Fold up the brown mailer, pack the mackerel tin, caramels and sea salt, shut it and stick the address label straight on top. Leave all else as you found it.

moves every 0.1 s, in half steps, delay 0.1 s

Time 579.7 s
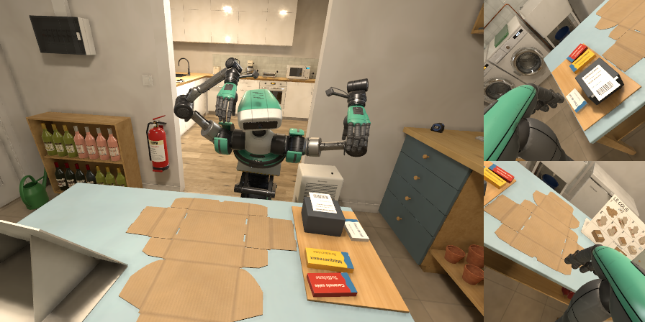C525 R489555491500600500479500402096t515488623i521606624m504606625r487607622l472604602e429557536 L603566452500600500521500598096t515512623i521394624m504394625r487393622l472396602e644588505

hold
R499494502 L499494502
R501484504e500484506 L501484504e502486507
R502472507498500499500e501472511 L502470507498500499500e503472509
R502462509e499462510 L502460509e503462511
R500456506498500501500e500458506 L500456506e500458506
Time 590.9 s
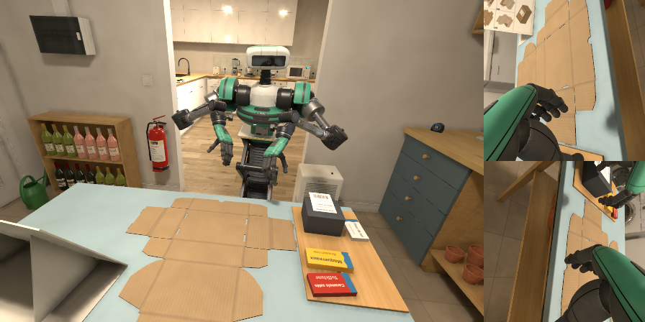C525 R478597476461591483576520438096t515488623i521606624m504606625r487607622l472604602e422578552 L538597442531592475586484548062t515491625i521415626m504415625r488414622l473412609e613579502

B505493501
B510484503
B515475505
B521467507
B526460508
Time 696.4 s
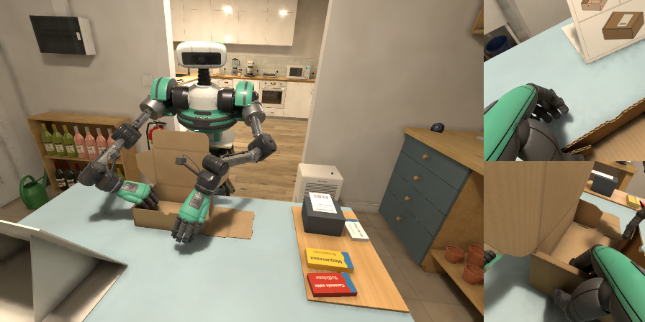C525 R417623424510592538599492494003t520541622i521559626m504558623r487557621l473556609e376580485 L458617387470593522525486596062t516494625i521417626m504417625r487416622l473414609e524582470

L504500499t501495500
L530488526499500498500t500494500
L557470548497502495500t500494500
L566446538496504493500e573488520
L561430514494508492500t499500500
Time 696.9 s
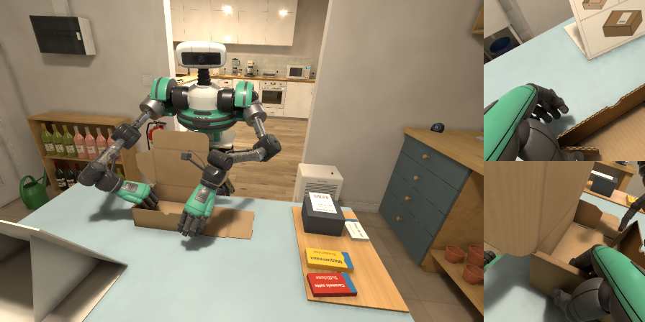C525 R417623424510592538599492494003t520541622i521559626m504558623r487557621l473556609e376581485 L466612394473594520526488596056t516488625i521417626m504417625r487416622l473414609e536583474

L550446500488518497500t499502500
L545474497483528501500
L541492495480530505500
L539498495480530505500
L539500495479530506500
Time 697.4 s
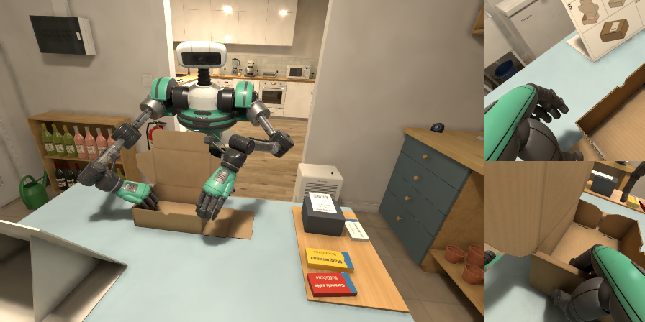C525 R417623424510592538599492494003t520541622i521559626m504558623r487557621l473556609e376581485 L479602394476597510544502590057t515489625i521417626m504417625r487416622l473414609e547581479

L537502496477530506500
L537502496477530506500
L537502494479530506500
L539502495479530506500
L539504495479530506500
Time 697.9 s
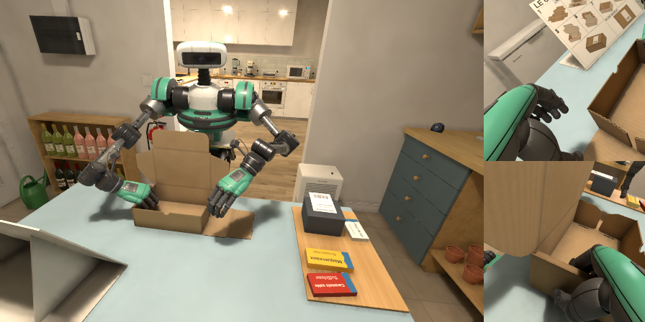C525 R417623424510592538599492494003t520541622i521559626m504558623r487557621l473556609e376581485 L489601394472596497567522571058t515489625i521417626m504417625r487416622l473414609e553582485

L543506494479528506500
L548510493478526510500
L558522494477524514500
L569532493476520518500
L573540492477518522500
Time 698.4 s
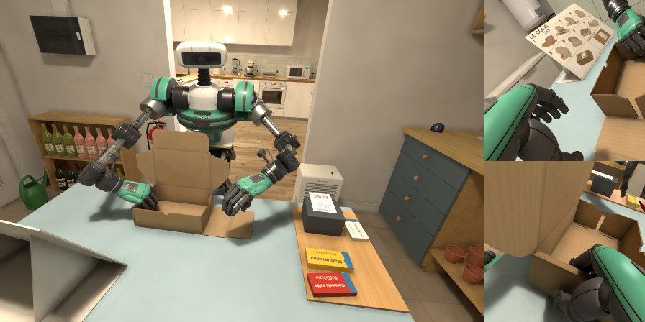C525 R417623424510592538599492494003t520541622i521559626m504558623r487557621l473556609e376581485 L502604393460590484578543546058t515489625i521417626m504417625r487416622l473414609e555586490

L571540492479516521500
L544526492488510513500
hold
hold
hold
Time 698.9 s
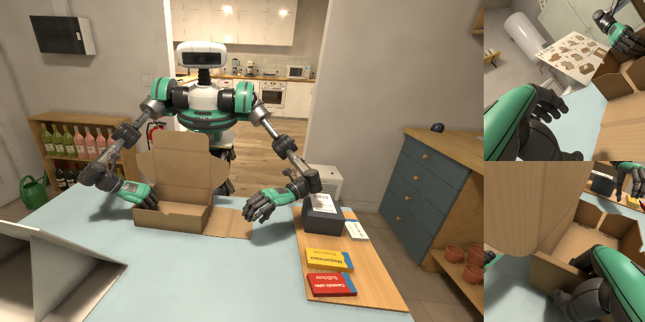C525 R417623424510592538599492494003t520541622i521559626m504558623r487557621l473556609e376581485 L514609392447582477575558532058t515489625i521417626m504417625r487416622l473414609e552588489

hold
hold
R500514500 L497524489501492496500
R500502500503502503500 L494540484502486494500
R499496502495502503500 L495540488503488497500
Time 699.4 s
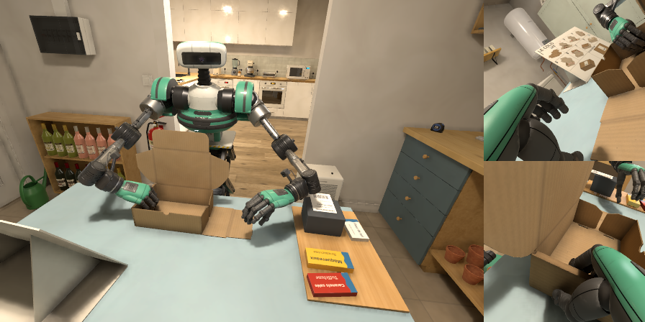C525 R417623424509592539600493494003t519541622i521559626m504559624r487557621l473556609e376581485 L513613390450583475575556536058t515489625i521417626m504417625r487416622l473414609e552590490

R500494506484502504500 L497526495
R501490511478502504500 L498518501
R500488513479500502500 L499518504
R500490513479500502500t500522490i499482493m500496498 L499522502
R502492509480500503500t500519492i499484494m500497499r501498500 L496520501
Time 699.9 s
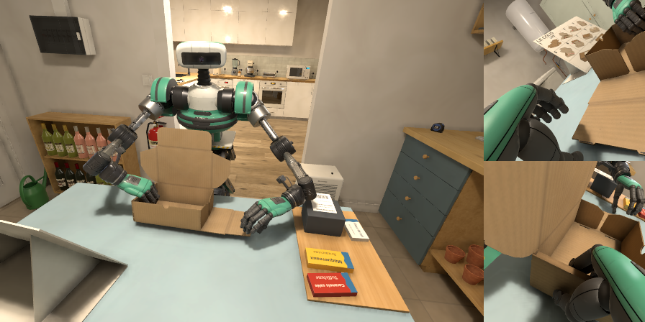C525 R418621426507597522600494494003t519541622i521559626m504559624r487557621l472556609e367585492 L513619389451583475574555539058t515489625i521417626m504417625r487416622l473414609e551591491

R501494504487500502500 L480512503
L465504504
L457500506
R500502500502500499500t500521490i499483493m500496498r500497499 L458500507e500504506
R499506496513500498500t501525487i499481492m500495497 L474498505500502500500
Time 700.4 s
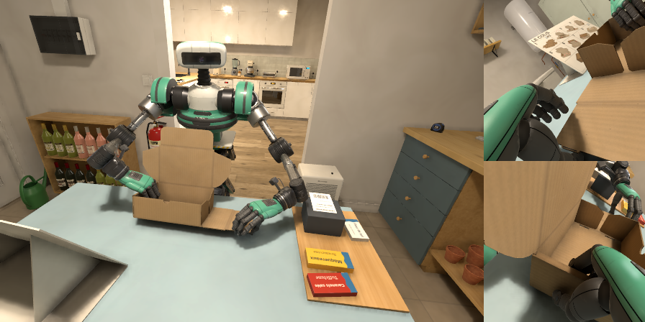C525 R417620426506598517600495494004t519540623i521559626m504559624r488557621l473556609e365586494 L505621390451584475574555539059t514491624i521417626m504417625r487416622l473414609e550593492

R501512490524500497500t501522490i499483493m500496498 L491494503
R503514484530500496500t501525487i498481492r500497499 L498494501500502500500
R504516487530500496500t501528485i498480491m501495498 L498496499t504497500
R502520492520500497500t502530484i498479491r500496499 L498494499500502500500t504496500
R501526498509500498500 L497488503501504498500t505496500
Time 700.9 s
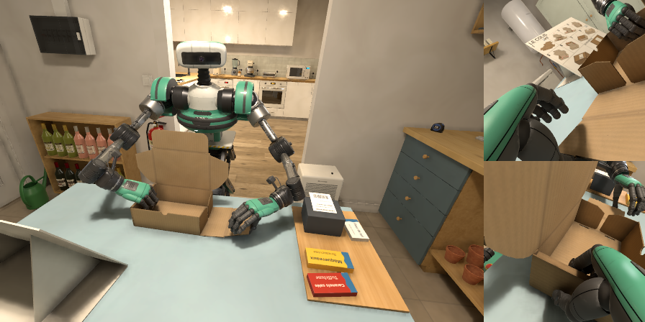C525 R417623424509592539600493493003t520541622i521559626m504558624r487556621l473556609e375581485 L503619390451584476575554537060t513491624i521417626m504417625r487416622l473414609e550593491

R502528501 L488470505504514493500
Rt500529484r501496498 L479454506505524489500
L476448512506528487500t503497501
L473448521506528485500
L467448526505528485500
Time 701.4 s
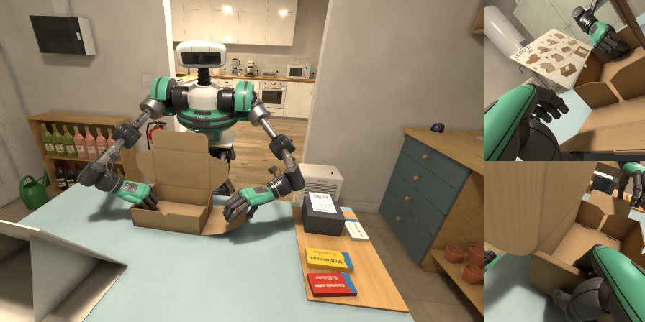C525 R417623424510592539599492494002t520541622i516558625m504558623r488556621l473555609e376580485 L498608395456589488586545522057t517489625i521417626m504417625r487416622l473414609e549586484

L462452529505530485500t501499500
L456456529505530485500
L452460528503528484500
L447462530501524484500t500500499
L441466531501518484500
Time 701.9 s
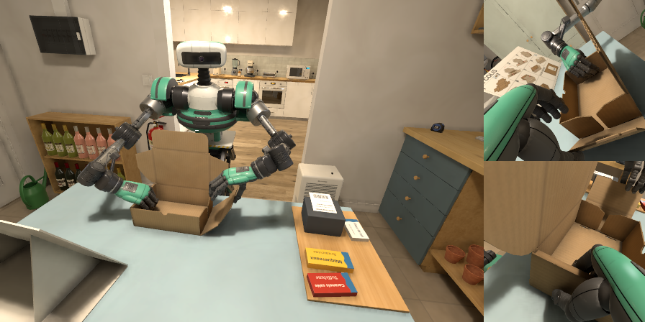C525 R417623424510592538599492494002t520541622i516558625m504558623r488556621l473555609e376580485 L487596405469595500595531499058t516489625i521417626m504417625r487416622l473414609e546580478

L432472524501508482500t500499500
L427478516501502482500t500499500
L422486510501500484500e471486477
L433494507499500489500t500498500e475488480
L501502496499500502500
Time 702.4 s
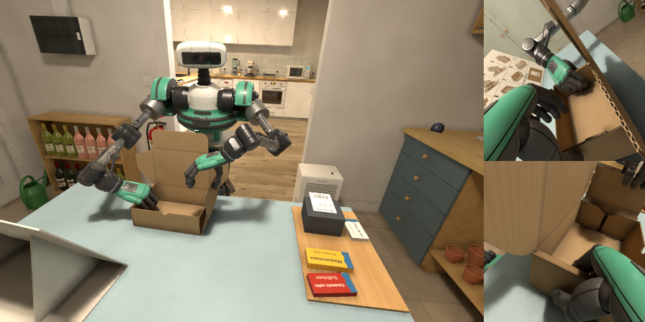C525 R417623424510592538599492494002t520541622i516558625m504558623r488556621l473555609e376581485 L469591410485599501599515495059t515490624i521417626m504417625r487416622l473414609e539576472

L573512484501500517500
L605528470503496524500
L597540460501492525500
L578546454500482523500
L566542459501474517500t499500500
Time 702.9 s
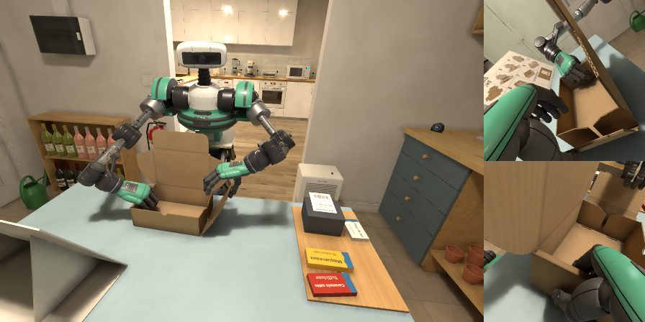C525 R417623424510592539599492494002t520541622i516559625m504558623r488556621l473555609e376581485 L490598403466594499594534502057t515489624i521416626m504417625r487416622l473414609e546580478

L576516483
L593490504500500500500t500501500
L597492516500510500500t500501500
L594514521501516502500
L584548525502522509500
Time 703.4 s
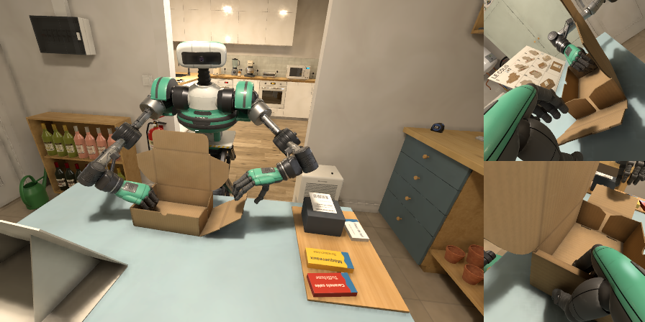C525 R417623424510592538599492494002t520541622i516559625m504558623r488556621l473555609e376581485 L513599405462592499592538503058t515490624i521416626m504417625r487416622l473414609e553579483

L568574524502526513500
L537594521503522511500
L508594515502516509500
L498562508
L498522501
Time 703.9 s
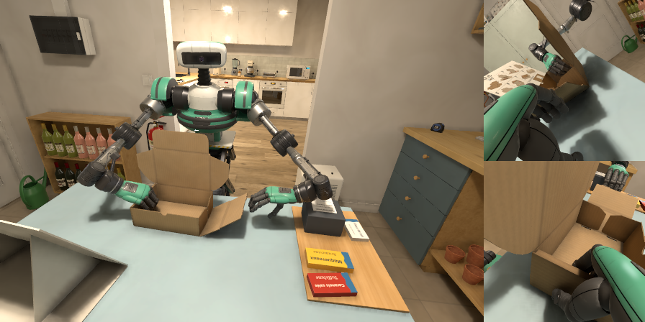C525 R417623424510592539599492494002t520541622i516559625m504558623r488556621l473555609e376581485 L522619410453588506587548488058t515490624i521416626m504417625r487416622l473414609e549581480

hold
hold
L474498488502504499500
L449492481501508498500
L442476485499508496500e489494488
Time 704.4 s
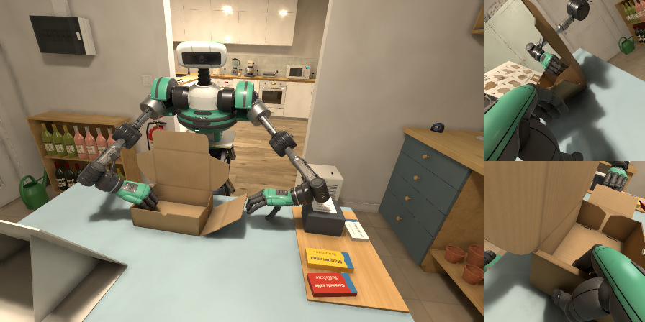C525 R417623424510592539599492494002t520541622i516559625m504558623r488556621l473555609e376581485 L516618409454589507587547486058t515490624i521416626m504417625r487416622l473414609e546580478

L450462494500504494500
L456452500498500491500
L456452502499500489500
L453456503501500488500
L447460503504500487500
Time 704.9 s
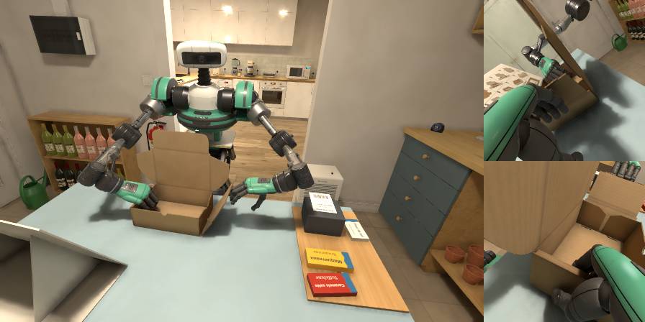C525 R417623424510592539599492494002t520541622i516559625m504558623r488556621l473555609e376580485 L504606410463593508591538484058t515490624i521416626m504417625r487416622l473414609e548580479

L442466506506500485500
L442468506506500485500
L438474505505502483500m501499500
L436480506506502481500
L434488505507500483500
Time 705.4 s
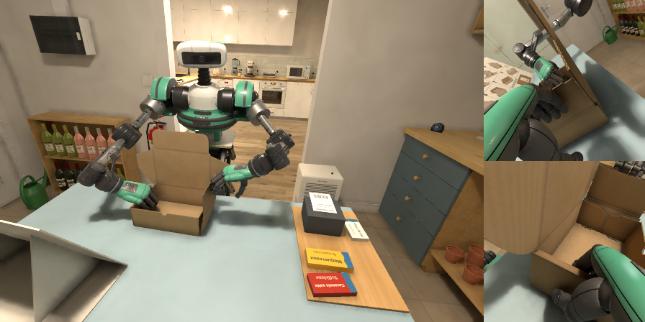C525 R417623424510592539599492494002t520541622i516559625m504558623r488556621l473555609e376580485 L488598412479597513596523485058t515490624i521416626m504417625r487416622l473414609e543578475

L434498505508500488500
L438514507509502492500e473500486
L442530506507502496500m499497500e474504490
L455546503509500497500
L469558499511500497500
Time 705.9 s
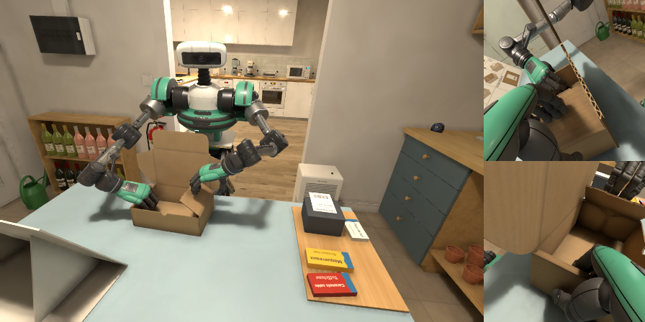C525 R417623424510592538599492494002t520541622i516559625m504558623r488556621l473555609e376580485 L473602415486597520598517486057t515490624i521417626m504418625r488417622l473414609e535578472

L484568497510500495500m500496500
L495566496509502492500
L501542496m500497501
Lm500501501
Lm500502500
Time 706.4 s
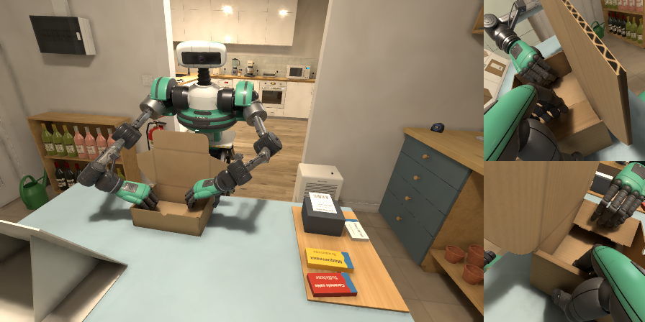C525 R417623424510592538599492494002t520541622i516559625m504558623r488556621l473555609e376580485 L471614415490596526598514486060t515490624i521417626m504414626r488415622l473414609e531581471

L501504496501500498500
L499506496t500497500i500503500m500500499l500503500
L493516496502500494500t500495500i500505500r499500500l500505500
L487526496503502488500t500495500r499500500l500505500
L488528497504504487500t500496500i500505500m500500501r500501500l500505500
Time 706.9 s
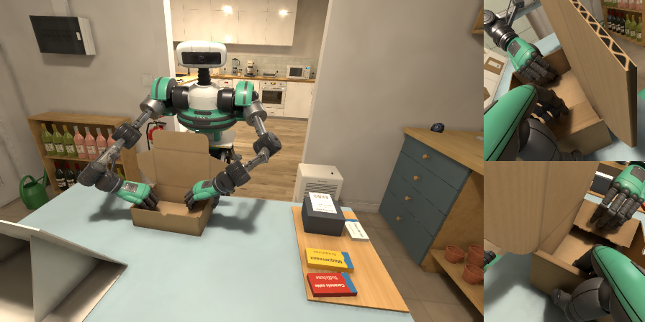C525 R417623424510592538599492494002t520541622i516559625m504558623r488556621l473555609e376580485 L470617415494596527598510485053t515486624i521421626m504414625r487415621l473419609e529580470

L495522496504504487500t500496500i500500499r501500500l500505500
L499520498504502487500t500495499i500503499m500502500r501501500l500501500
L501518496504502487500t500494500r500501500
L503516497504504487500t500494499i500504500m500502499l500499500
L503514497504504487500t500495500i500504501m500502500l500501500
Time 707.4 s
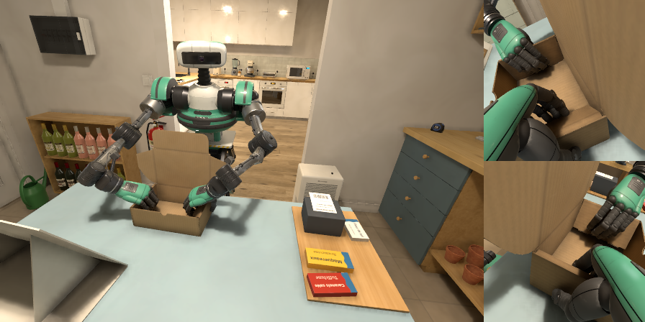C525 R417623424510592538599492494002t520541622i516559625m504558623r488556621l473555609e376580485 L470621415506595530598499482047t515482624i521424624m504416625r488416621l473421609e524578468

L503512497504504487500t500494499i500504500m500503500r500501500l500502500
L503510497505504489500t500493499i500505500m500503500l500502500
L505508497505504489500t500492499i500506499m500503500r500501500l500503500
L506506495505504489500t500492499m500503500r500502500
L506504495506502493500t500492499i500507499m500504500l500503500
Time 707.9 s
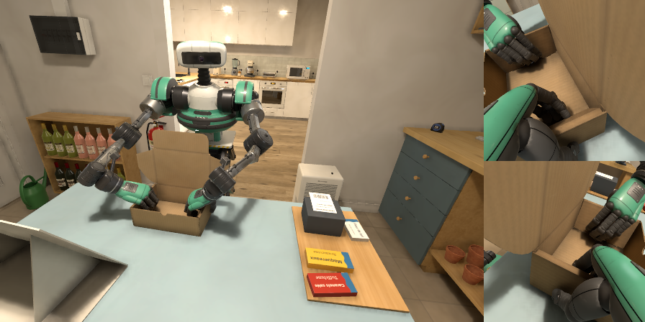C525 R417623424510592538599492494002t520541622i516559625m504558623r488556621l473555609e376580485 L472622415518592534597489479036t515475623i521428625m504420625r488417621l473425609e518575466

L506502495507502498500t500492499i500508499m500504500r500502500
L506502495509502498500t500491499i500509499m500504500r500502500l500503500
L506502495507500498500t501491498i500509499m500504500r500502500
L506502495506500500500t501489497i499510498m500504499r500502500l500503500
L506502495506500500500t501489497i499512497m500504499r500502500l500503500
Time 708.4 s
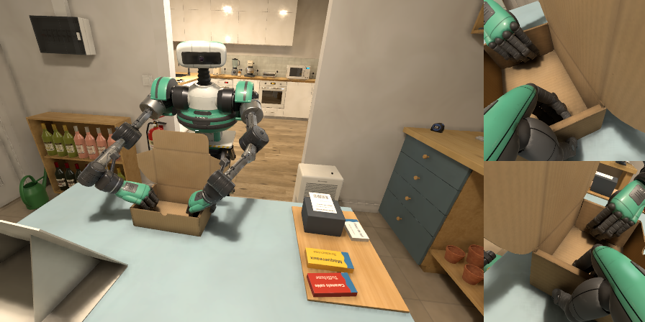C525 R417623424510592538599492494002t520541622i516559625m504558623r488556621l473555609e376580485 L473622415519590540597489478026t515469623i521430625m504426625r488420622l473429609e514572464

L506502495503498503500t501488497i499514497m500504499r500503500l500503500
L504502495502496507500t501487496i500515496m500504499
L506500495502494513500t502486496i500516496m500504499r500503500
L506500495503492518500t502484495i500517495m500505499r500503500
L506500495503490518500r500503500
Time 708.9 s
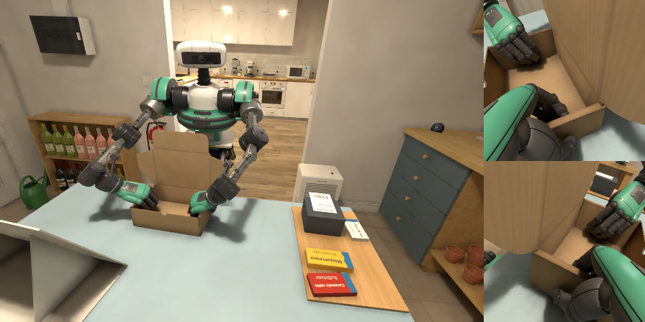C525 R417623424510592538599492494002t520541622i516559625m504558623r488556621l473555609e376580485 L474622415510590543598498481022t515467623i521432625m504429624r488424622l473430609e516573465

L506500495504492516500t502483494i499518495r500503499
L504500495503494511500t503481493m500505499r500503499
Lt503481493i499518494r500503500l500502500
Lt503479493i499519494m500505499
Lt503478492i499519493m500505499r500502500l500503500
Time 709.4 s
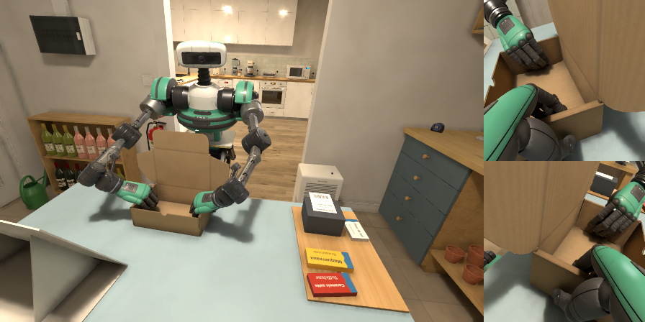C525 R417623424510592538599492494002t520541622i516559625m504558623r488556621l473555609e376580485 L474622415501590544599506485018t515466622i521435625m504431624r488429621l473431609e518575465

Lt504477491i499520493m500505499r500503500
Lt504476491i499520493m500505499r500503500l500503499
Lt504475490i499521493m500505499r500503500
L499500498t504473488i499521492m500505498r500503499l500502500
Lt505472488i499521492m500505499r500504499
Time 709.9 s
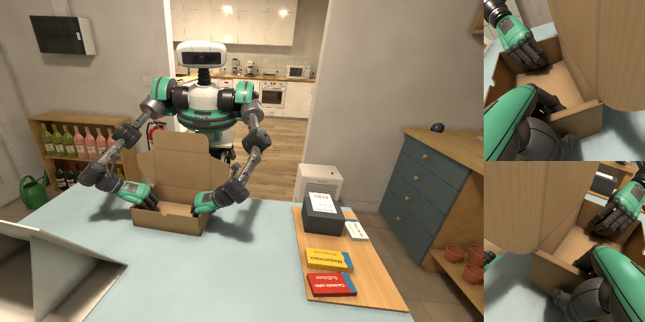C525 R417623424510592539599492494002t520541622i516559625m504558623r488556621l473555609e376580485 L474622415501590544599506485013t515465623i522438625m504435624r488433621l473434609e518575465

Lt505470487i498521492m500505499
Lt505469486i498521491l500501500
Lt505469485r500502500l500502500
hold
L495500496503498505500
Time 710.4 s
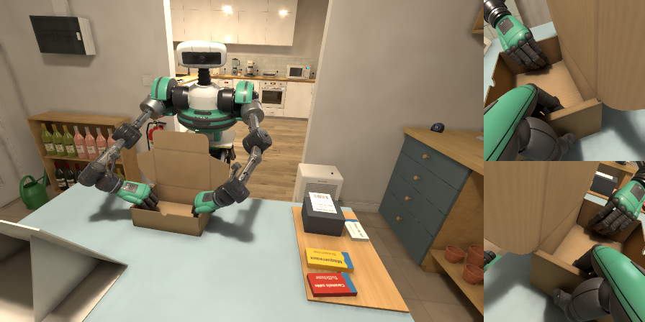C525 R417623424510592539599492494002t520541622i516559625m504558623r488556621l473555609e376580485 L475622414502590543599505485008t515463623i522441625m504439624r488437620l472436609e518575466

L496500499504498507500r500502500l500502500
L496498499505498510500
L497498497505498510500i498517492m500502498r500502500
L497498497505498510500l501502500
L497498497505496510500m500501499r500502500
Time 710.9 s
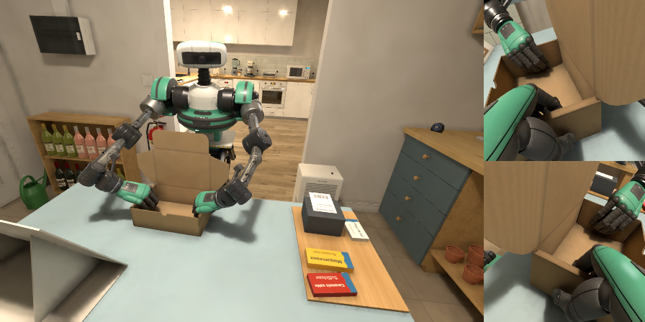C525 R417623424510592538599492494002t520541622i516559625m504558623r488556621l473555609e376580485 L475621415497590544598511484007t514464623i520442624m504440622r488439620l472439609e518575465

hold
Lr500502500
L495498496
Lr500502500
L495500496504496501500t506469485
L495502496503496497500
L494506498502496494500r500502499
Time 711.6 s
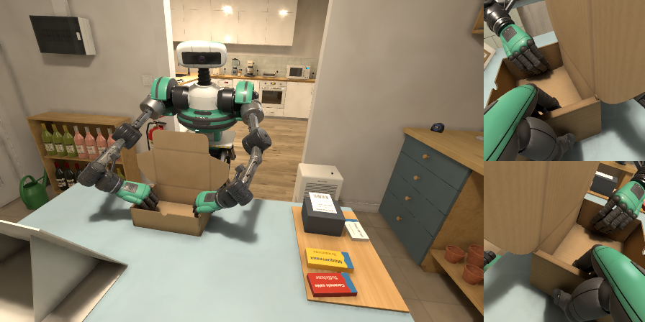C525 R417623424510592538599492494002t520541622i516559625m504558623r488556621l473555609e376580485 L475621415496590544598512484007t514464623i519443624m504440622r488441621l473440609e518575465

L494508498500498492500
L494510498502498492500i501515493r500502499
L494512498
L494514498t505471485
L494518500504498499500
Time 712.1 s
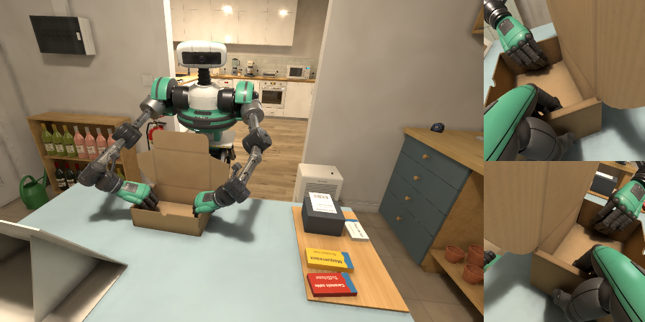C525 R417623424510592538599492494002t520541622i516559625m504558623r488556621l473555609e377580485 L475622414501590543599506485006t515463623i522444624m504441622r488442620l473440609e518575465

L496520501
L496522501i498514494
L496526501t503470485
L496528501
L496530501
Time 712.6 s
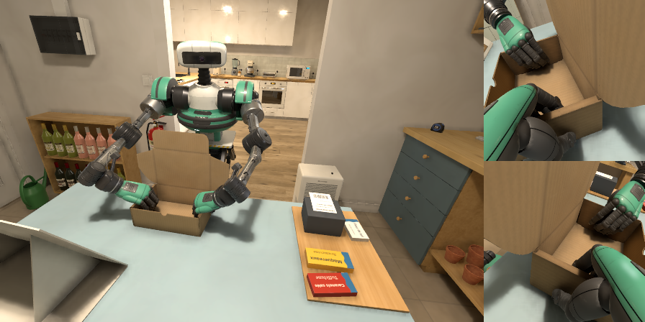C525 R417623424510592538599492494002t520541622i516559625m504558623r488556621l473555609e377580484 L475622414500591541599506485006t517463623i523444624m504441622r488442620l473440609e518575465

L495534503
L495536503
L495540503
R498506493502500501500 L498504493502500501500
Lt502470485
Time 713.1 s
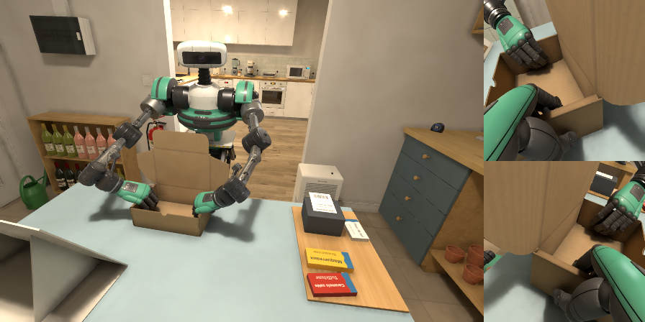C525 R417623424510592539599492494002t520541622i516559625m504558624r488556621l473555609e377580484 L475622413501592539598506484004t518461622i523444624m504441622r487442620l473440609e518575466

L497506497t502469485i497517493m500503500l500501500
Li497519493
Li498519492
Li501520491m501503499l500502500
hold
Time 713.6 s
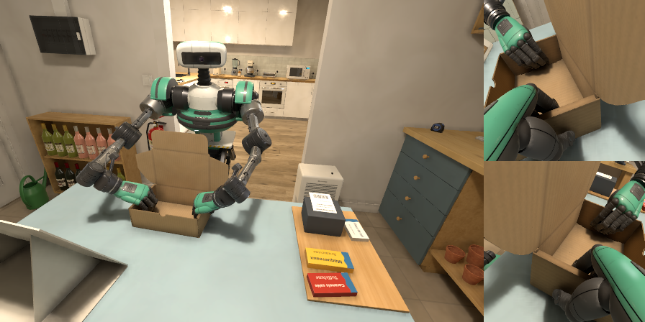C525 R417623423510592539599492494002t519541622i516559625m504558624r488556621l473555609e377580484 L475622413501591540598507483004t516461623i519443625m504441623r487441620l472441609e518575465

L498512501507496498500t504469484
L498514501509496498500
L498516499511496497500
L499520502513496498500
L499522502i499518492
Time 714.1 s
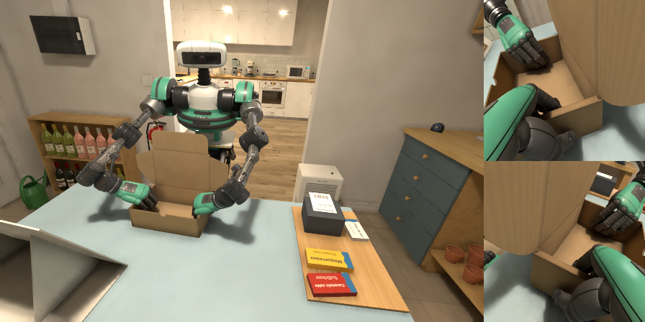C525 R417623423510592538599492494002t519541622i516559625m504558624r488556621l473555609e377580484 L474622412501590543599506484004t517462623i521444625m505442623r487442620l473442609e514571464

R502508499 L501526504
L501528504
L500532506
L500534506
R501508496 L502536507
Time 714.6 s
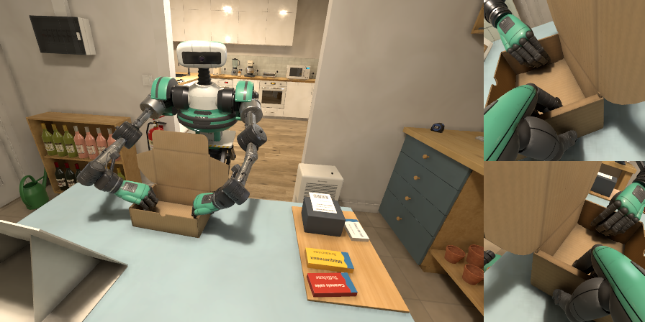C525 R417623424510592538599492493002t519541622i516559625m504558624r488556621l473555609e377580484 L474622412501591541598507483004t519462623i523444625m505442623r487442620l473442609e512570463

R500506494 L500506494502500501500
hold
R500504494
L499506504
hold
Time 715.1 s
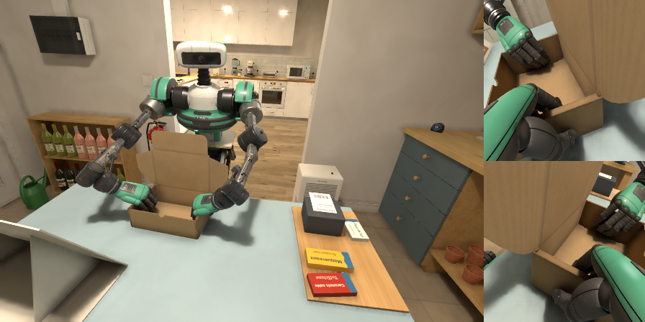C525 R417623423510592539599492494002t519542622i516559625m504558624r488556621l473555609e377580484 L474622410501592539598507482004t519461623i523443625m505441623r487441621l472441610e513571463

hold
Rt501525488r500498499 L499506502t501473486i497517492l501502499
R500502500t500512495i502491497m500498499r500499500 L498504501t500487495i498508497m500502499r500501500l500501500
Rt500500499i500501500m500501500r500501500 L498502499t500501500i500499500m500499500r500499500l500499500
R500500500t500499500l500501500
